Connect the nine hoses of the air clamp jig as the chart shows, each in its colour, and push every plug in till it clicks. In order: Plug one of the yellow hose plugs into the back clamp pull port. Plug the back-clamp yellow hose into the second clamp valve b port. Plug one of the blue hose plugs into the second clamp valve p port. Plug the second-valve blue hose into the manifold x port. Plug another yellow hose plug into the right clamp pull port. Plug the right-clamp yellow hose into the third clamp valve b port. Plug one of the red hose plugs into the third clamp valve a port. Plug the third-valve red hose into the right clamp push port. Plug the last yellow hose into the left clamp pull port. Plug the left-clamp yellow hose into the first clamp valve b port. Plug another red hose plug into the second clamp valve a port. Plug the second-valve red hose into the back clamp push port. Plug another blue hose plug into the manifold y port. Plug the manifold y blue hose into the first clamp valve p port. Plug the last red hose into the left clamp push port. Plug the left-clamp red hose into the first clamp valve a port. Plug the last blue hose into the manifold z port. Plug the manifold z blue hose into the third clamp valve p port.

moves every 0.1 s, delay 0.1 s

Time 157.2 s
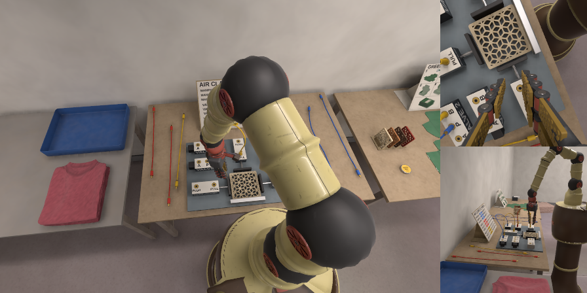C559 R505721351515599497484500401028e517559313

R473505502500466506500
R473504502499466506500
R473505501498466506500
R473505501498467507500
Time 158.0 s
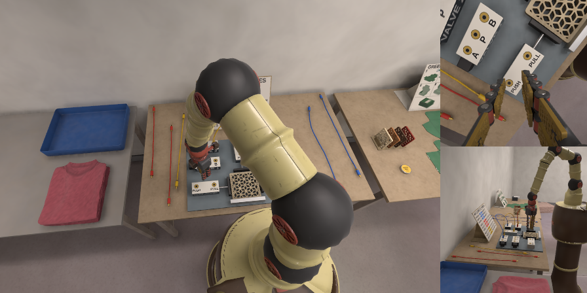C559 R481727353501600499574499433028e507563317

R470508502495466504500
R466510503495466504500
R462512503495467503500
R455518504495469502500
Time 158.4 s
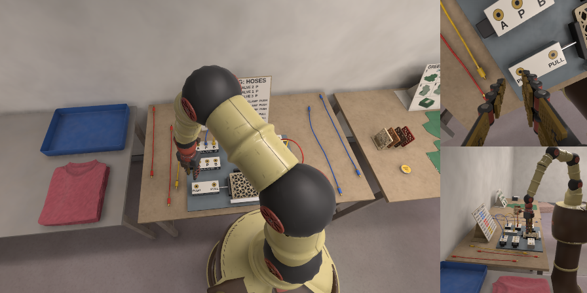C559 R467732354499600491597499475028e499571321

R449523505495473502500
R454528504497482501500
R465529504499491501500
R481526501
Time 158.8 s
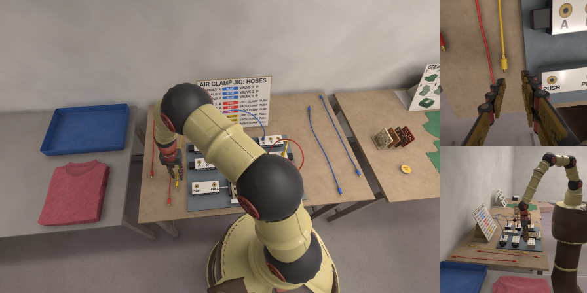C559 R449743356503599486600498504028e486586324

R493520500
R500510500
hold
R501498500
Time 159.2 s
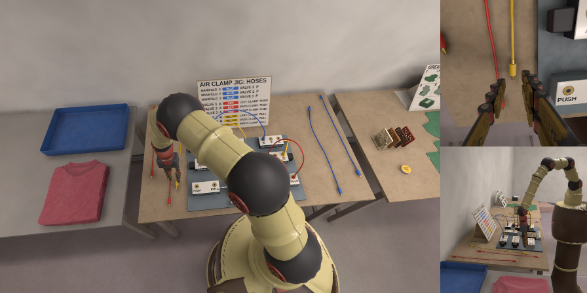C559 R446749356501599486600499504028e484591326

hold
hold
hold
R502498500
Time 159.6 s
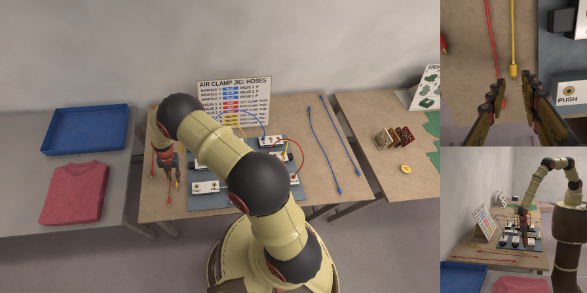C559 R446749356501599486600499504028e484591326

R503497500
hold
hold
hold
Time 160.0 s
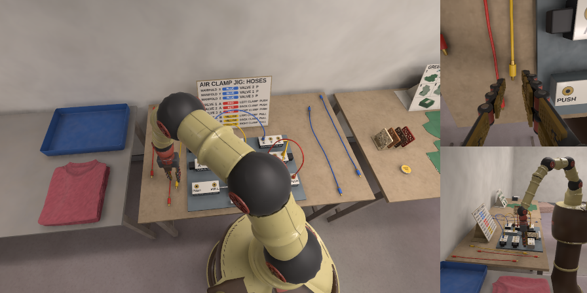C559 R447749357501599486600499504028e484591326

R501512501500501500500
R501526503500503500500
R502536503500503500500
R501534503500503501500
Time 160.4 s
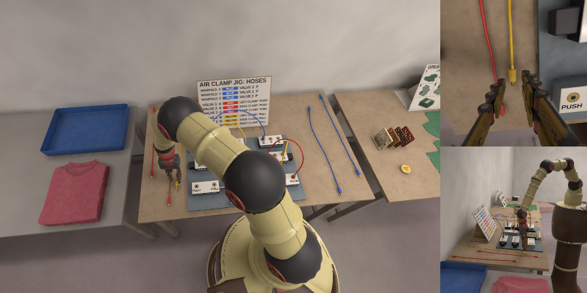C559 R446758358501599486600499501028e482599329

R501526501
R501516499
R501506499
hold
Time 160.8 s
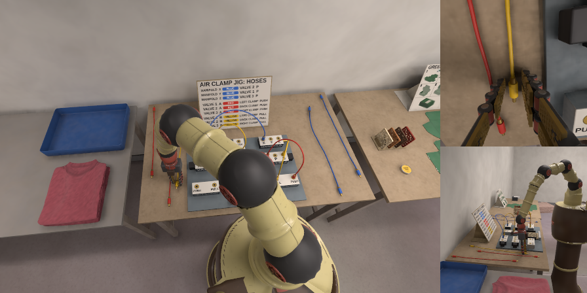C559 R446766358500599486600499499028e481606330

hold
R502501499500500500472
hold
hold
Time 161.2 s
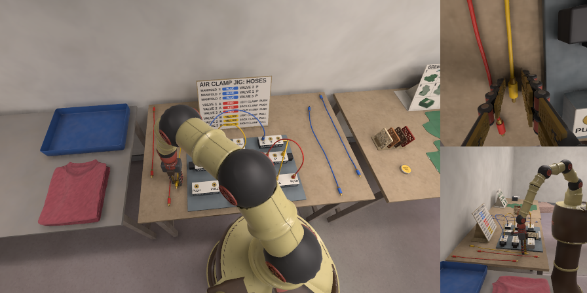C559 R446766359501599486600499499028e481606331

R501500499
hold
hold
hold
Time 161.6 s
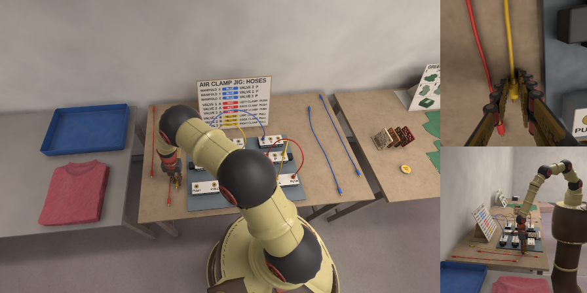C559 R446767358501599486600499499015e481606331

hold
hold
hold
R501492499
R501478498
